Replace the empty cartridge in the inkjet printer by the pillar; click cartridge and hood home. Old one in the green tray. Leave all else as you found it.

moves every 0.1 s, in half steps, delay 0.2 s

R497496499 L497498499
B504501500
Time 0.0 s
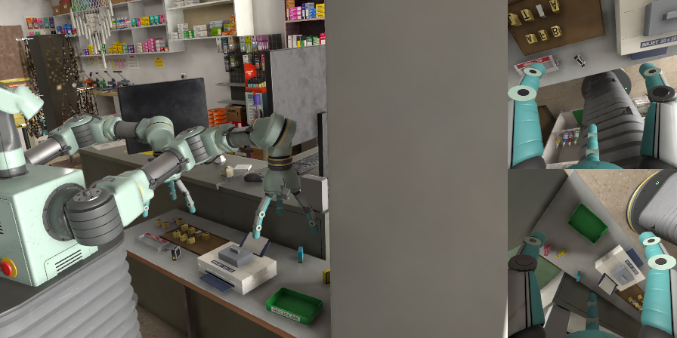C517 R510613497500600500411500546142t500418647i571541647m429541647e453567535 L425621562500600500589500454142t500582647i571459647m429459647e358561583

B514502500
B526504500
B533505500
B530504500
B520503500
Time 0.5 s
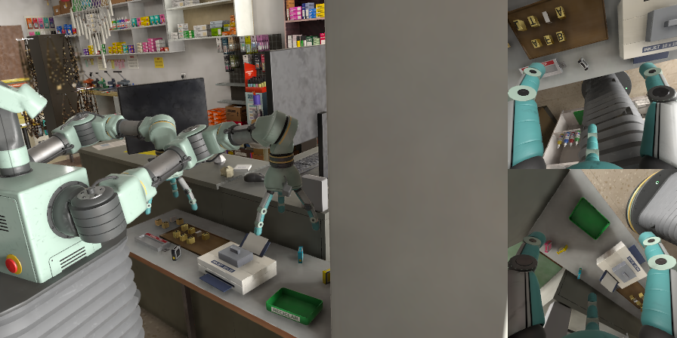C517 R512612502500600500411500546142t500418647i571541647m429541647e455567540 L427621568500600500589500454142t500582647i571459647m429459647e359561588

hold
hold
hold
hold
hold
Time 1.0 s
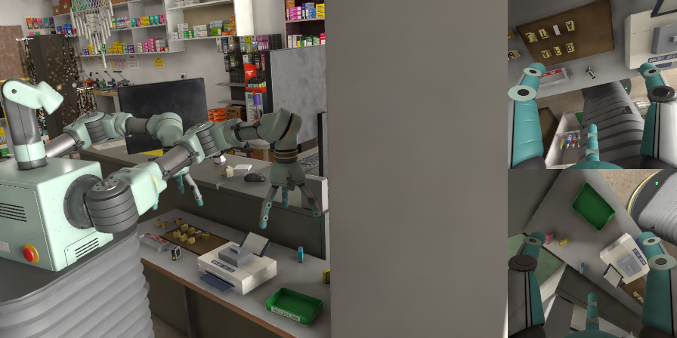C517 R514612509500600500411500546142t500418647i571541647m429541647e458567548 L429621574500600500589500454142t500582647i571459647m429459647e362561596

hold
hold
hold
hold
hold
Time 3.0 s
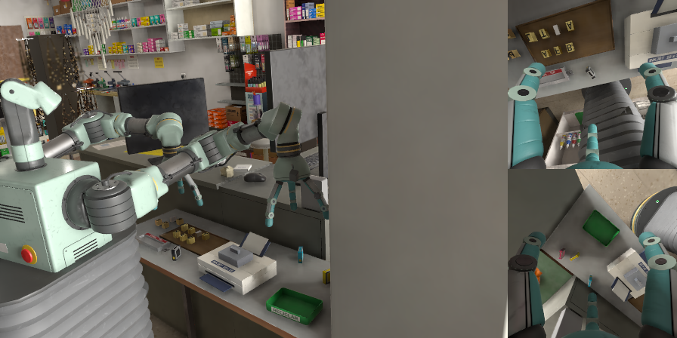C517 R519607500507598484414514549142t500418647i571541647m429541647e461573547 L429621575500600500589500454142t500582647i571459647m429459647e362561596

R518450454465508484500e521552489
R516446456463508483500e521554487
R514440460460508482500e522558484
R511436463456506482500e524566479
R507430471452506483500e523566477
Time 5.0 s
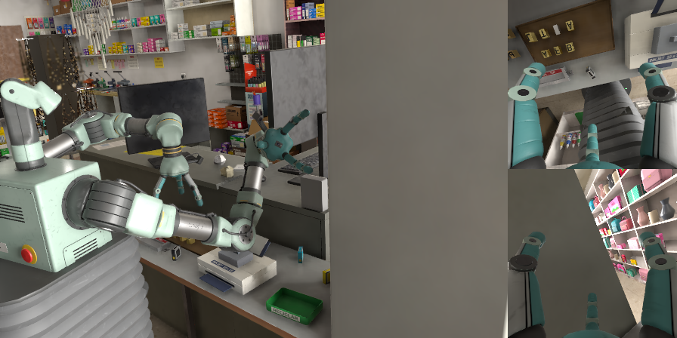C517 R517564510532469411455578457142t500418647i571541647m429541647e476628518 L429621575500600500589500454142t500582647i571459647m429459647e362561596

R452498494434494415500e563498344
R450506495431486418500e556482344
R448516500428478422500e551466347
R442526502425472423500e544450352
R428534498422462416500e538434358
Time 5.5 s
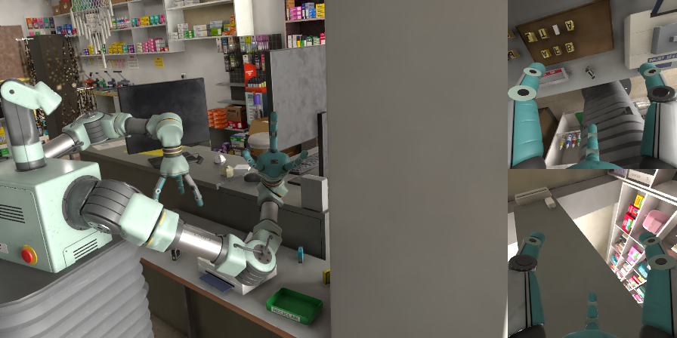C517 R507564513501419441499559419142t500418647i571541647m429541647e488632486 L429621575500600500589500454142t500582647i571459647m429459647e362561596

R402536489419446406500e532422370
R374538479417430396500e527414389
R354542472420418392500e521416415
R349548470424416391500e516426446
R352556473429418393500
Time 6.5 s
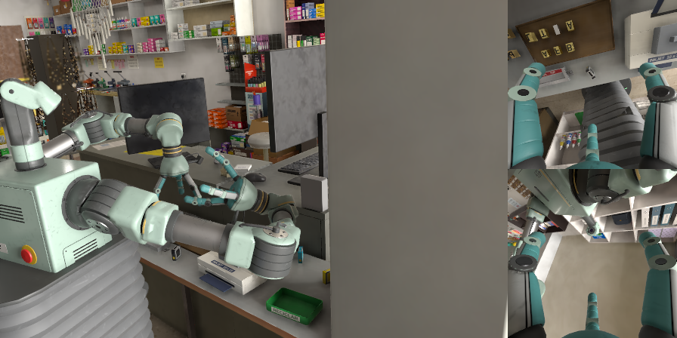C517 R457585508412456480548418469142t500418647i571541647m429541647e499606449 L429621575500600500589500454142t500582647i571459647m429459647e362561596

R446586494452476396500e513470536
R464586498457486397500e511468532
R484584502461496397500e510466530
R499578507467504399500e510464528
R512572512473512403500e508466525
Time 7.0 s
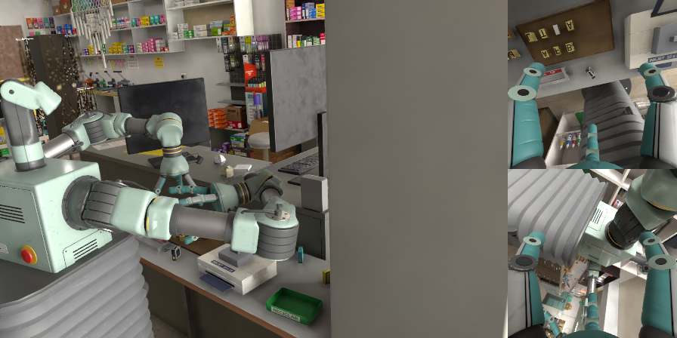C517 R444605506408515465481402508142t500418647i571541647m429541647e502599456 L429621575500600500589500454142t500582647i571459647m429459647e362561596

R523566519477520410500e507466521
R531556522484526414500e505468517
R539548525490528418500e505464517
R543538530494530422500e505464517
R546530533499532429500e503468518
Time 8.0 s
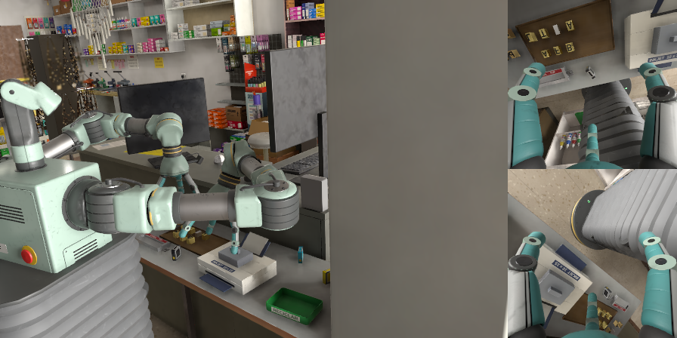C517 R460628517463591479416477549142t500418647i571541647m429541647e504585463 L429621575500600500589500454142t500582647i571459647m429459647e362561596

R538492528512526462500e500478506
R534490525512524467500e500478504
R528488521513520473500
R525486518512518478500
R520488516511514480500
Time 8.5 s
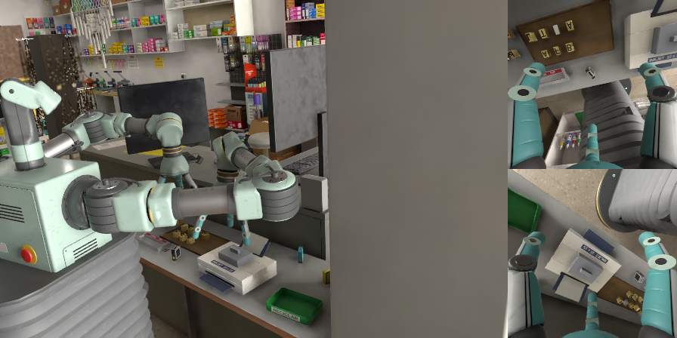C517 R470628523488599492424496565142t500418647i571541647m429541647e504580464 L429621575500600500589500454142t500582647i571459647m429459647e362561596

R516488513509512485500
R510492509506508489500
R504492505504506494500
R501496502
hold
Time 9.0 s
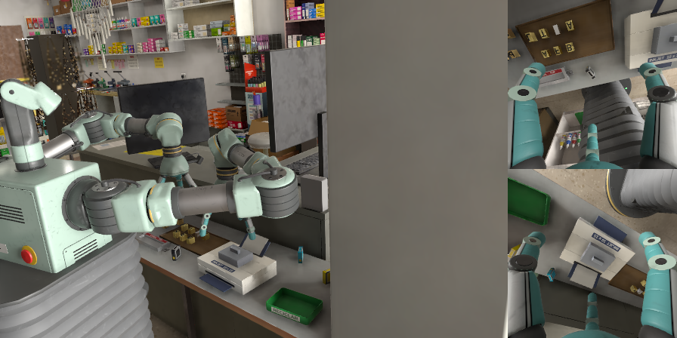C517 R475626527499600500430500571142t500418647i571541647m429541647e504578464 L429621575500600500589500454142t500582647i571459647m429459647e362561596

hold
hold
hold
R497496499
R495494498
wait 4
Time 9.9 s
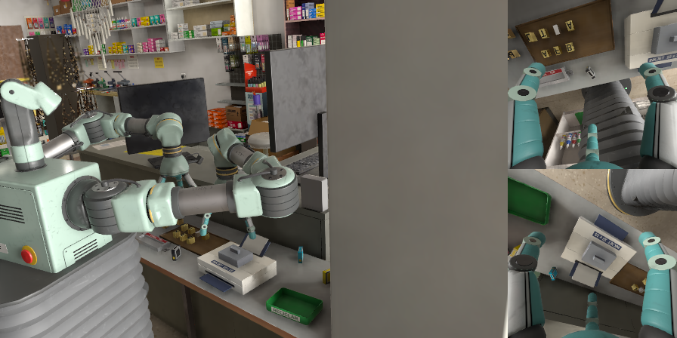C517 R475626527500600500431500572142t500418647i571541647m429541647e504578464 L429621575500600500589500454142t500582647i571459647m429459647e362561596

Lt500494503i497501502m503502502
Lt500466510i483508507m516509507
Lt500434508i463518510m536521510
Lt500411492i453523508m545527508
Lt500417474i457522503m542525503
Lt500448475i473514499m526516499
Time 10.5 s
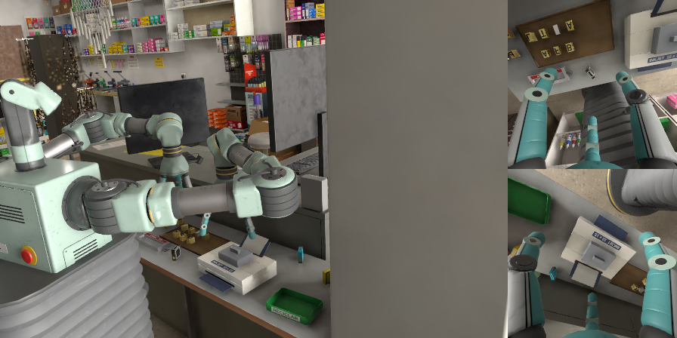C517 R475626527500600500431500572142t500418647i571541647m429541647e504578464 L429621575500600500589500454085t500536657i549469655m450471655e362561596

hold
Lt500495496i494503498
Lt500507506i489507491m507504492
Lt500520512i496505476m509504476
Lt500527513i503502460m502500459
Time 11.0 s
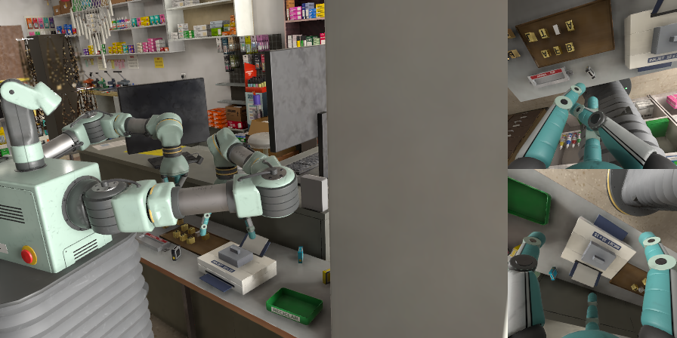C517 R475626527500600500431500572142t500418647i571541647m429541647e504578464 L429621575500600500589500454029t500469632i514487655m483491655e362561596

Lt500522508i509498465m493495461
Lt500519506
Lt500516508i500497486m499496488
Lt500507503i503498494m498498497
Lt500503501i502499497m499499499
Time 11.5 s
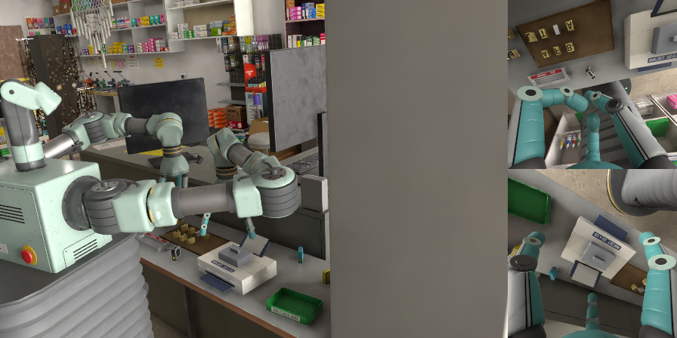C517 R475626527500600500431500572142t500418647i571541647m429541647e504578464 L429621575500600500589500454009t500496646i514492613m485492610e362561596

R497500503t500508500i493496500m507496500 L499500498499500498500t500502500
R498508510t500512500i490494500m510494500 L504502494498502494500
R497522523t500511500i490494500m510494500e500502526 L514510488495506487500
R497540540t500509499i491495499m509495499 L526520480489510479500
R498554553t500506500i491495500m509495500 L538530476484514472500
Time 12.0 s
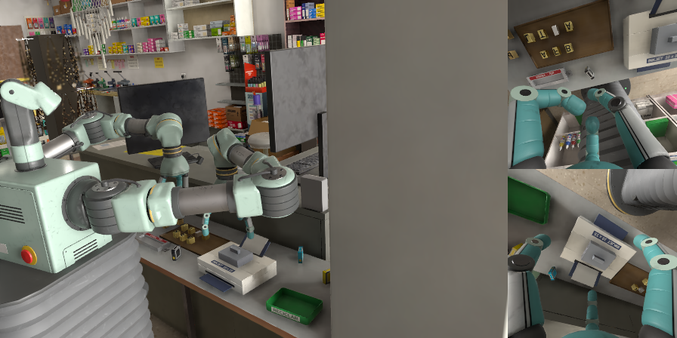C517 R475627528500600500431500572129t500428647i563536647m437536647e504578465 L430622574501600499589498454009t500500647i516490608m484491609e362561596

R498562562t500505500i490495500m510495500 L547536472480516467500
R499556555t500505500i490494500m510494500 L550540468478518464500
R498542542t500507500i492495500m508495500 L553540467476518462500
R497524525501500497500t500508500i496498500m504498500 L553540465476518462500
Rt500508500i498499500m502499500 L553540467474518463500
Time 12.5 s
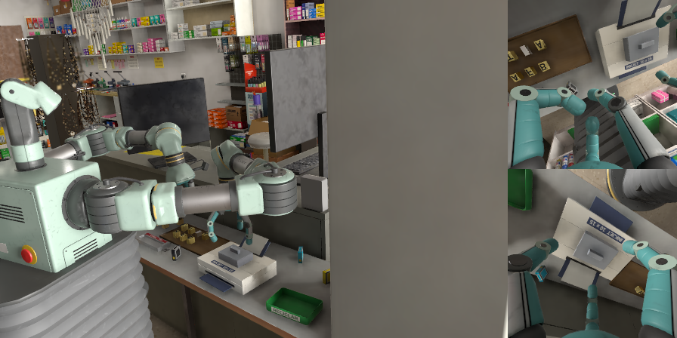C517 R475638539500600500431500572101t500438647i549528647m451528647e504582474 L440629569521597486581475446009t500500647i516490608m484491609e361573599

R497502503t500500501i495497500m505497500 L553540467474518463500
Rt500511500i479488497m521488497 L553542467473518466500
Rt500503500i500499500m500499500 L552540468474516468500
Rt500502499i501501500m499501500 L550538468472516470500
Rt500498500i510506501m490506501 L541532474476512473500
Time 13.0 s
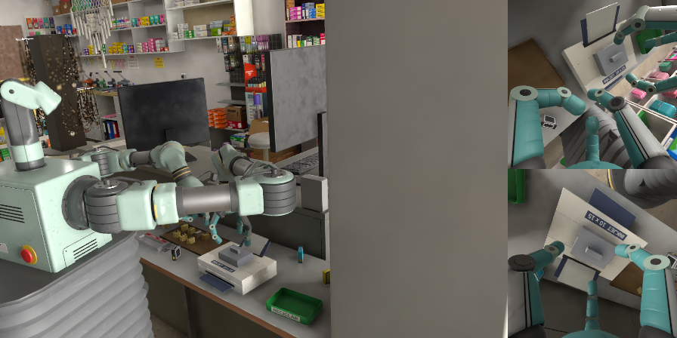C517 R475641541501600500431500572074t500448647i536521646m464521646e504584478 L452637561541584464563446445009t500500647i516490608m484491609e360593599

Rt500499500 L531524481483510479500
Ri504502500 L517512489490506487500
Rm498501500 L508504492
hold
hold
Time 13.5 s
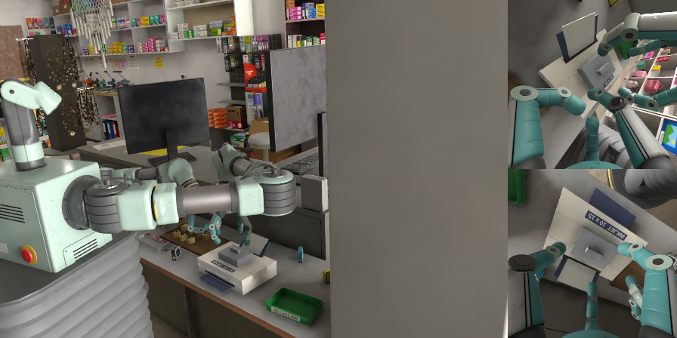C517 R475641541501600500431500572087t500448647i544526647m456526647e504584477 L460643557549571450549430449009t500500647i516490608m484491609e361608595

hold
hold
hold
hold
L493494499
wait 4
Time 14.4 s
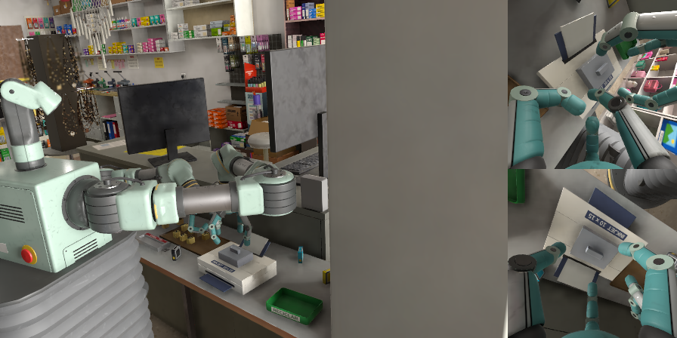C517 R475641541501600500431500572088t500448647i545526647m455526647e504584477 L460643556549571449549429449009t500500647i516490608m484491609e361609595

R497510499 L500508496
R499522498 L505520491
R499540498 L511542485
R501550497 L514556481
R498552496 L513558484
R499548498500500500500 L508548488
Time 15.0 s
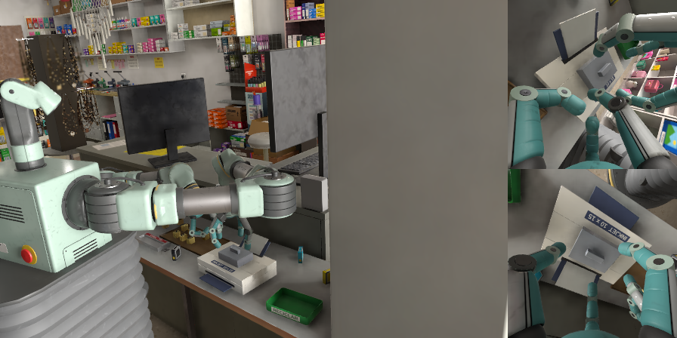C517 R475645541501600500431500572088t500448647i545526647m455526647e504585477 L461647555549571449549429449009t500500647i516490608m484491609e362610594

R497540499 L504538494
R497532499 L498532496
R497518499 L496528500
R497508499 L493524503
L492524506
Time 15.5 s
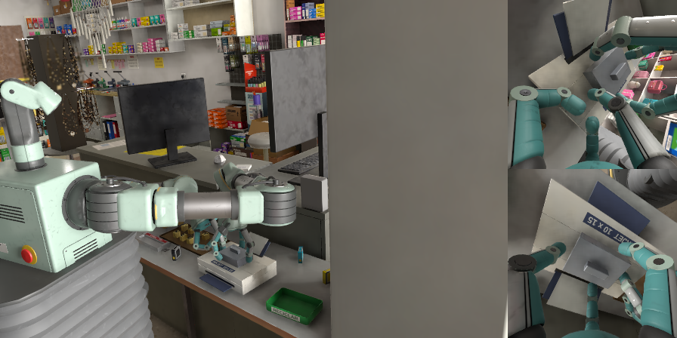C517 R475655541500600500430500572088t500448647i545526647m455526647e504590477 L463657553549571449549429449009t500500647i516490608m484491609e364616590

L490528506
L492532506
Rt500504500i496498500m503498500 L493536505499500503500t500494497
Rt500512500i490494500m510494500 Lt500493497
Ri490494500m510494500 L497532499t500491496
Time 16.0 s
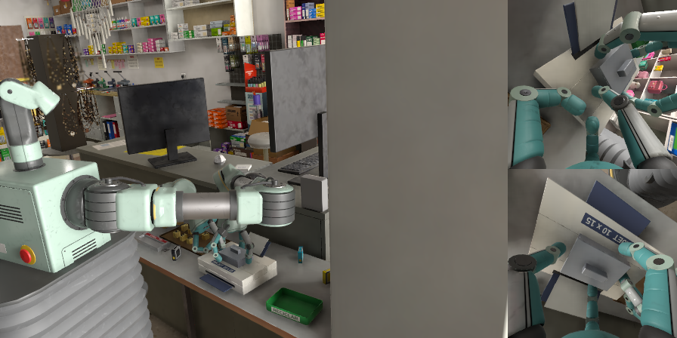C517 R475655541501600500430500572088t500448647i545526647m455526647e504591477 L461659555550570449548428449014t500508650i516490608m484491609e362618590

Rt500512500i490494500m510494500 Lt500488495
Rt500499500i489494500m499501500 Lt500486494
Rt500506498i493496498m508495498 Lt500485493m499499500
Rt500519495i479488493m524486493 Lt500483492
Rt500531490i467481484m538478484 Lt500482491
Rt500534488i464480481m540477481 Lt500480490
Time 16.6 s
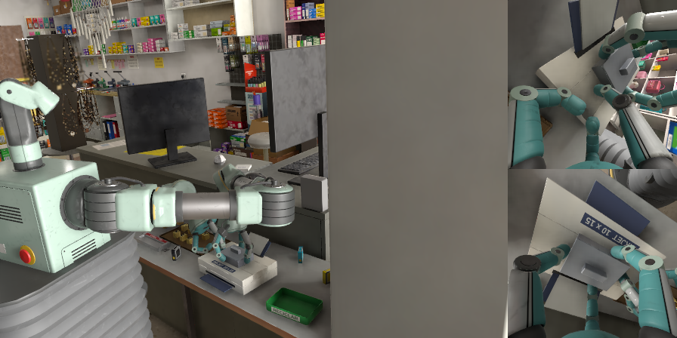C517 R475655541501600500431500572073t500454647i535520647m459523647e504591477 L461659555551568448547427450016t500511651i516491608m484491608e361619590

Rt500533489m539478483 Lt500479490
Rt500532489m539478483 Lt500478489i501500500
Lt500477488
Lt500477487
Lt500476487
Lt500475486
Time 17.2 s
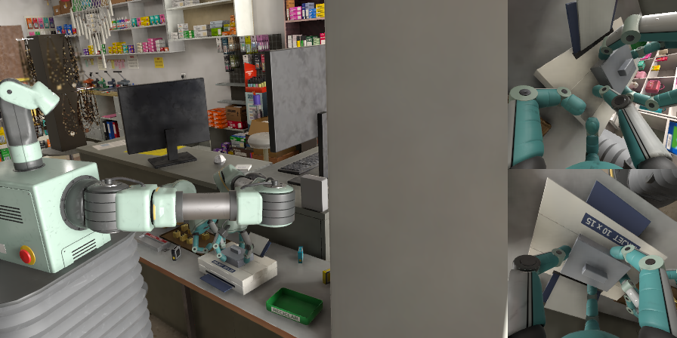C517 R475656540501600500431500572068t500457646i534519646m461522646e504591477 L462659555551568447547427451015t500508650i517491608m483490608e362619590

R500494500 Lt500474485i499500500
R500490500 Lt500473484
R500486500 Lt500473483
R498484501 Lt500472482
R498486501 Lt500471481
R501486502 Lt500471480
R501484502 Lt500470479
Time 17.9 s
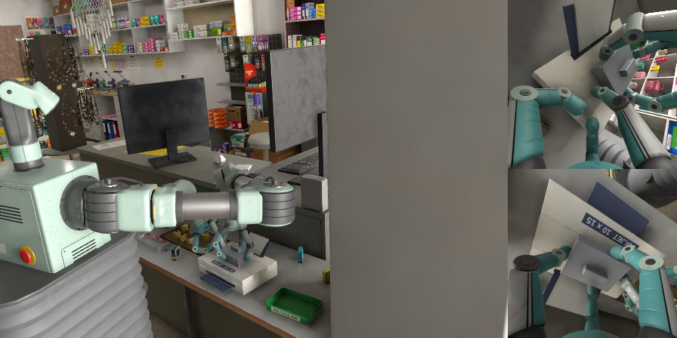C517 R475654540500600500431500572068t500458646i534519646m461522646e504590477 L462659554551568447546426451013t500506650i516491608m483490608e362619590

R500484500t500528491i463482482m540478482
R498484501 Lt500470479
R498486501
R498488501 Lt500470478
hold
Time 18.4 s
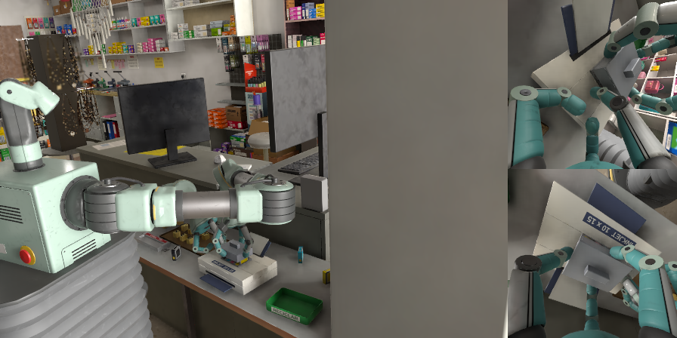C517 R475651541500600500431500572066t500461645i534519646m461521646e504589477 L462659554551568447546426451012t500504649i516491608m483490608e362619590

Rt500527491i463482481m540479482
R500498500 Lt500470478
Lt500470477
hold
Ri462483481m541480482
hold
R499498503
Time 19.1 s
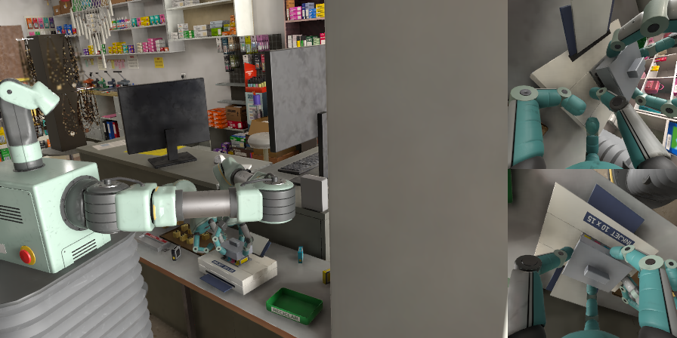C517 R475650541500600500430500572066t500461645i534519646m461521646e504589477 L462658554551568447546426451011t500503648i516491608m483490608e362619590

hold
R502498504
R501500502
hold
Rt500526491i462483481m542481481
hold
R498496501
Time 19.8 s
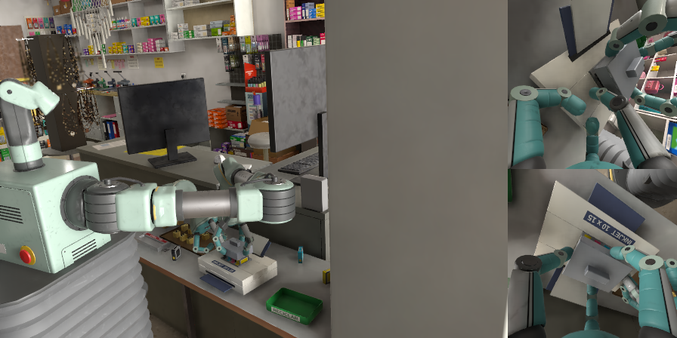C517 R475650541500600500430500572066t500461645i534519646m461522646e504589477 L462658554551568447546426451011t500503648i516491608m483490608e362619590

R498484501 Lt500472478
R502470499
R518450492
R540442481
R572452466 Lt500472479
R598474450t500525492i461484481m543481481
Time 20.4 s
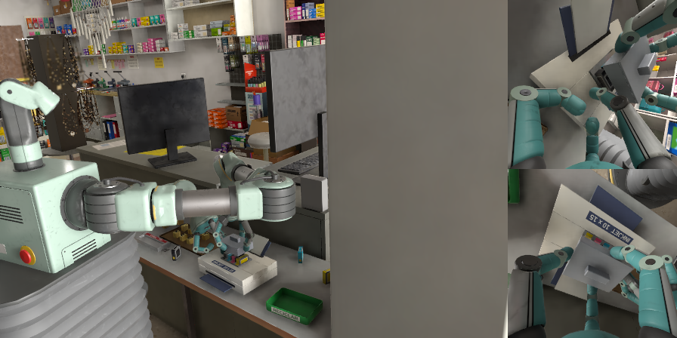C517 R477645540501600500431500572066t500461645i534519646m461522646e504587477 L462658554551568447546426451011t500503648i516491608m483490608e362619590

R617494443 Lt500472480
R624502439502500499500 Lt500473480
R626504439
R622508438 Lt500473481
R610530446
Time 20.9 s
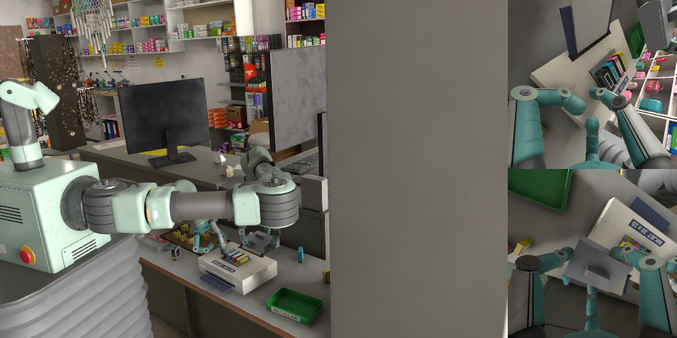C517 R498641530500600501430500572066t500461645i534519646m461522646e504583462 L462658554551568447546426451011t500503648i516491608m483490608e362619590

R589558454
R558592472 Lt500473481
R529610486e500522500 L490536506t500473481
R507606495
R500588500t500524492i460485480m542482481
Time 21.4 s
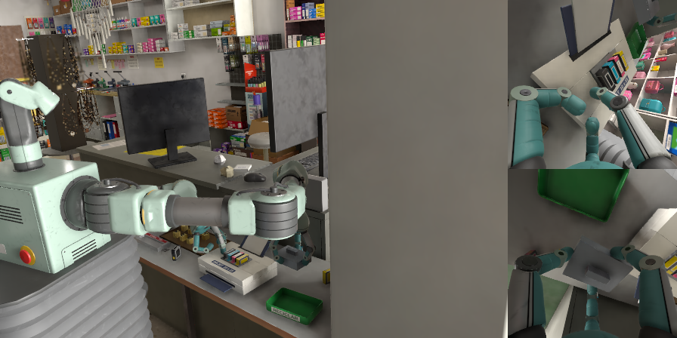C517 R518652520500600501430500572066t500461645i534519646m461522646e503585451 L462659554551568447546426451012t500504649i516491608m483490608e362619590

R498560501 Lt500473481
R498538501
R498518501
Rt500523493m542483482
Lt500473482
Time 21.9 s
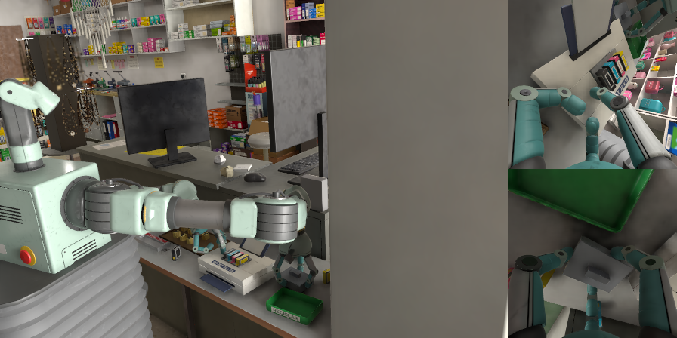C517 R518667520501600501431500572066t500461645i534519646m461522646e503589453 L462659554551568447546426451012t500504649i516491608m483490608e362619590

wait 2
Rt500512497i478491493m523490494
Rt500501500i499500500m500500501
Rt500499500i501501500m499501500 Lt500472481
Rt500497500i502501500m498501500
Rt500496500i502501500m498501500
Rt500491500i508505500m494504500
Rt500491501i510506500m493505500
Ri507504501m496503500
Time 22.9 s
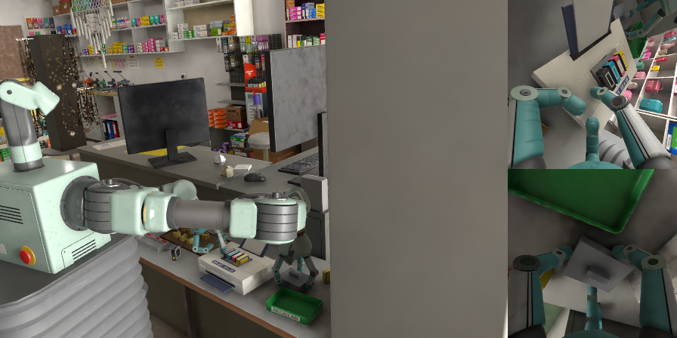C517 R518668520501600501430500572073t500458646i537521646m458524647e503589453 L462659554551568447546426451012t500505649i516491608m483490608e362619590

Rm501500500
Rt500498500i501500500 Lt500472480
Rt500499500
hold
R500492500
R498482501
R498458501
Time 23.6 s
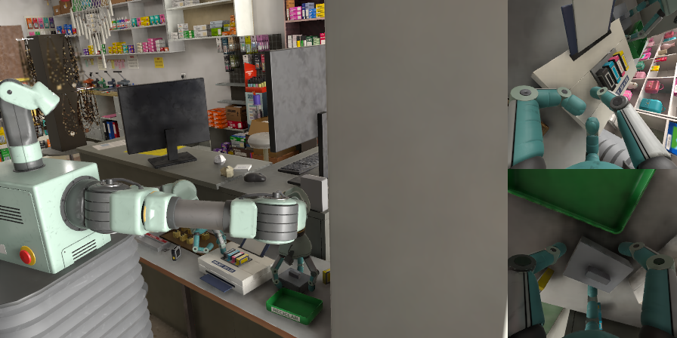C517 R518668520501600501431500572088t500448647i545526647m455526647e503589453 L462659554551568447546426451012t500504649i516491608m483490608e362619590

R498428501 Lt500472480
R494404502t500497500i502502500m497501500
R485388506500496500500
R470400512500484500500m498501500
R459426517500464500500
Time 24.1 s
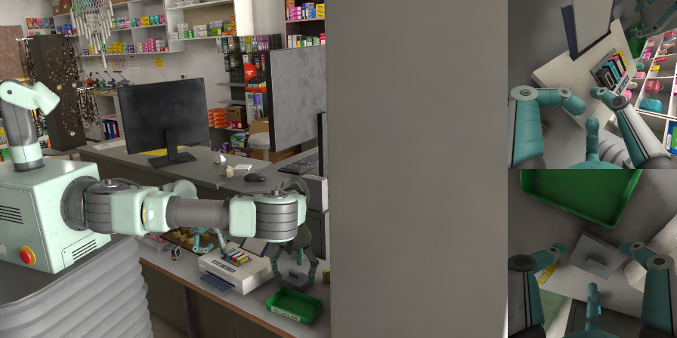C517 R518658520501600501431500572089t500448647i545526646m455526647e503587452 L462659554551568447546426451012t500504649i516491608m483490608e362619590

R448460520498446501500
R440482523498436501500i501500500
R433492526498432501500
R429496527500432500500
R427498528500432500500e506494530
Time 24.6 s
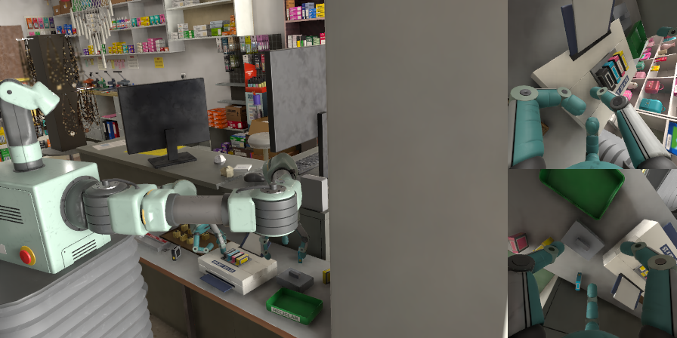C517 R510644523501600501414500552093t500445647i547527647m453527647e503584453 L462659554551568447546426451012t500504649i516491608m483490608e362619590

R426498526500432500500e505492533 Le502514490
R426498526498432501500
R425500529498432501500
R427500528498434501500
R427498528500434500500
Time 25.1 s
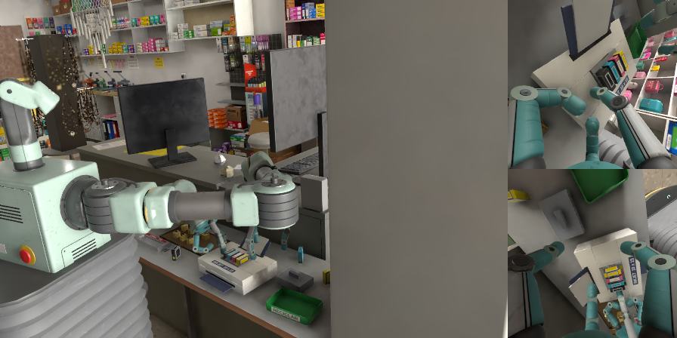C517 R495644528501600501400500505094t500445647i547527647m453527647e504582459 L462659554551568447546426451012t500504649i516491608m483490608e362620590

R427498528500434500500
R427498528500432500500
R431500527498434501500
R438500524498438501500
R449504519499452503500 Lt500471479
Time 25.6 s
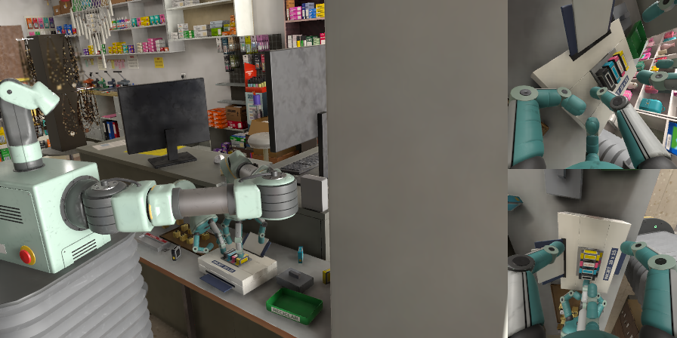C517 R480644534501600500409501458094t500445647i547527647m453527647e504582469 L462659554551568447546426451012t500504649i516491608m483490608e362620589

R464508513501468502500
R477510507
R488508503500494500500
hold
hold
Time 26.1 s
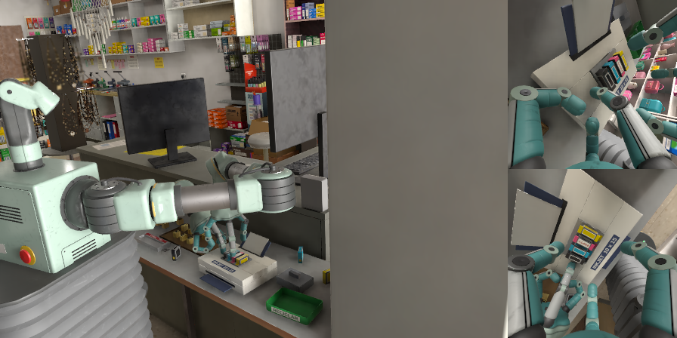C517 R470645538500600500428500431094t500445647i547527647m453527647e504582477 L462659554551568447546426451012t500504649i516491608m483490608e362620589

hold
hold
R507508495
R511520491
R514536488
R511542489
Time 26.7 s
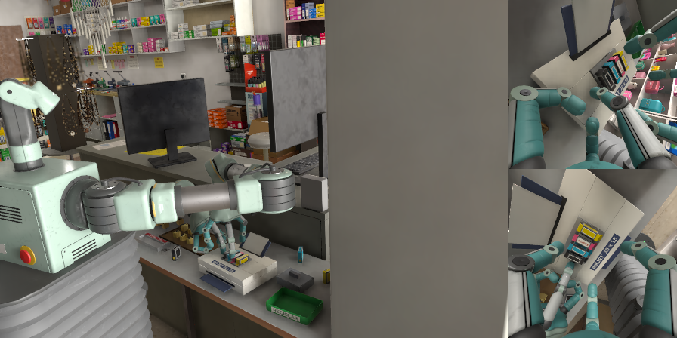C517 R470646538500600500428500430094t500445647i547527647m453527647e504582477 L462659554551568447546426451012t500504649i516491608m483490608e362620589

R506544493
R503536497e500508500
R502524499e500504500
hold
R498502501
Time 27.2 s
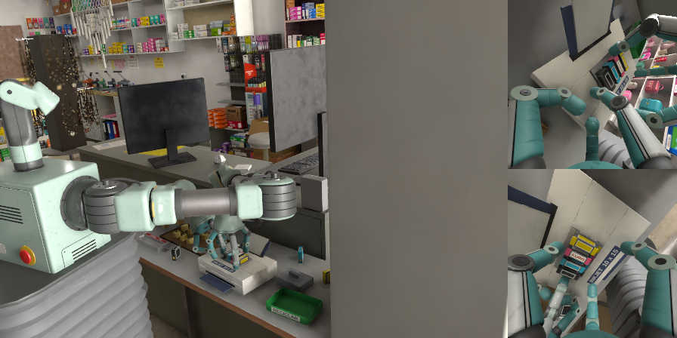C517 R472655536500600500428500430094t500445647i548527647m453527647e504586475 L462659554551568447546426451012t500504649i516491608m483490608e362620589

R498500501t500504500i496498500m503498500
Rt500505500m504498500 Lt500472480
Ri495498500m504498500
Rt500505500i496498500m504498500
Rt500499500i496497500m504498500
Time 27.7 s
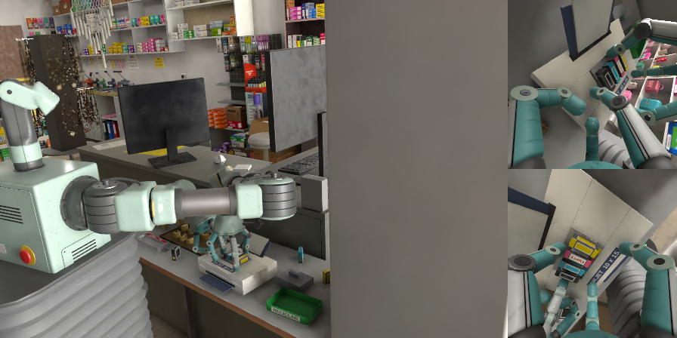C517 R472656536500600500428500430087t500449647i545526647m455526647e504586475 L462659554551568447546426451012t500504649i516491608m483490608e362620589

Rt500499500i496497500m504497500
Ri496497500m504497500
Ri496498500m504497500
Ri496498500m505498500
Ri496498500m505498500
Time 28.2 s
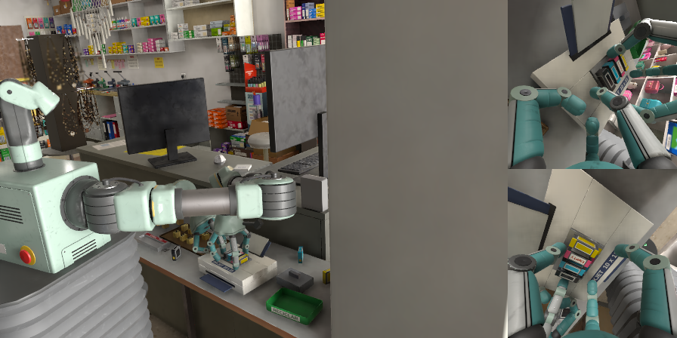C517 R472656536500600500428500430079t500448647i539522647m461522647e504586475 L462659554551568447546426451012t500504649i516491608m483490608e362620589

Ri496498500m505498500
Ri496498500m504497500
Ri496498500m505497500
Ri496497500m505497500
Ri496497500m505497500
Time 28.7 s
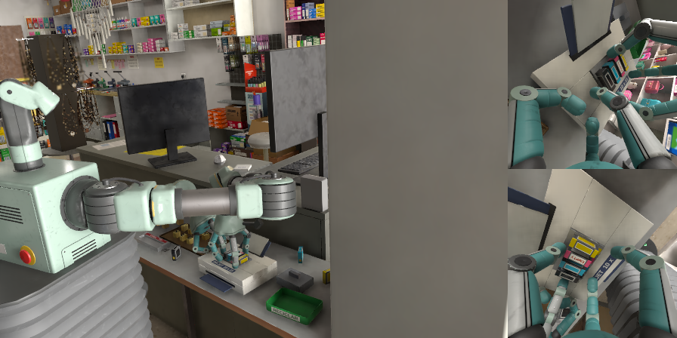C517 R472656536500600500428500430070t500448647i534519647m467519647e504586475 L462659554551568447546426451012t500504649i516491608m483490608e362620589

Ri496497500m505497500
Ri495498500m505497500
Ri495498500m505497500
Ri495498500m505497500
Ri496497500m505497500
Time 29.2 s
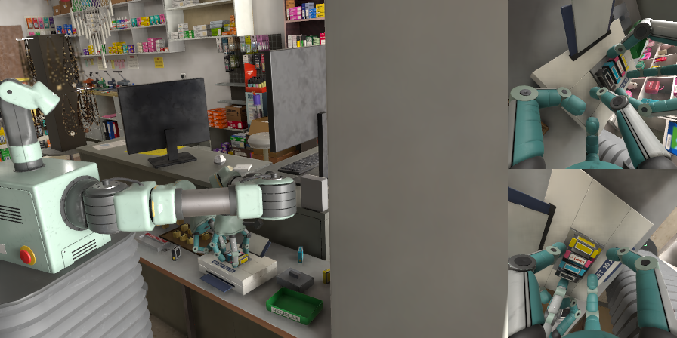C517 R472656536500600500428500430060t500448647i528516647m474515647e504586475 L462659554551568447546426451012t500504649i516491608m483490608e362620589

Ri496497500m505497500
Ri496497500m505497500
Ri496498500m505497500
Ri495498500m505497500
Ri495498500m505497500
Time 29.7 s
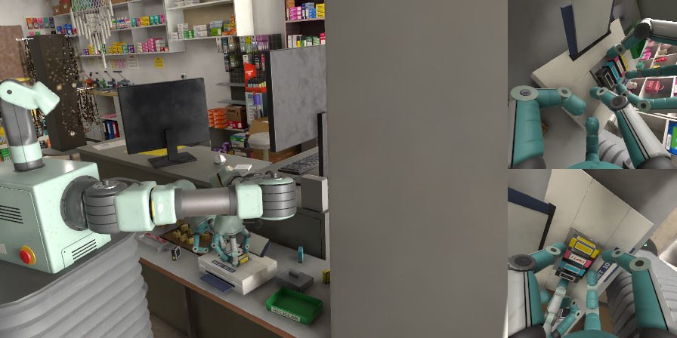C517 R472656536500600500428500430050t500448647i521512647m481511647e504586475 L462659554551568447546426451012t500504649i516491608m483490608e362620589

Ri496497500m505497500
Ri496497500m505497500
Ri496497500m505497500
Ri495498500m505497500
Ri495497500m505497499
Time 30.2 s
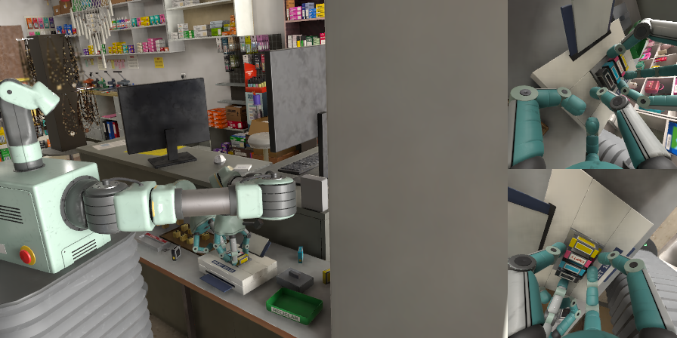C517 R472656536500600500428500430040t500448647i515509647m488507647e504586475 L462659554551568447546426451012t500504649i516491608m483490608e362620589

Ri495497500m506497499
Ri495497500
Ri495497500m503498500
Ri495497500
Rt500507499i492495495m508496495
